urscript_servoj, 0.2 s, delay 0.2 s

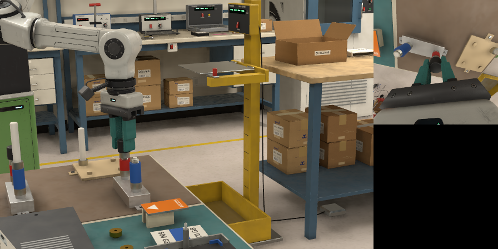R joints 43 69 -94 84 69 -84 -59, 914 -63 972, 0 0 -100, -98 -19 0, 28. Torso joints 580. Base. Camera 2048 -702 1345, -79 57 -25, 59 81 -2
servoj([0.7563, 1.2028, -1.6482, 1.4657, 1.2087, -1.4612, -1.0227])
rq_move(179)
set_torso([0.580])
set_base([0.000, 0.000, 0.0000])

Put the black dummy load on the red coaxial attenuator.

servoj([0.7512, 1.1082, -1.5376, 1.4554, 1.1040, -1.5479, -0.1383])
rq_move(255)
set_base([0.000, 0.000, 0.0002])
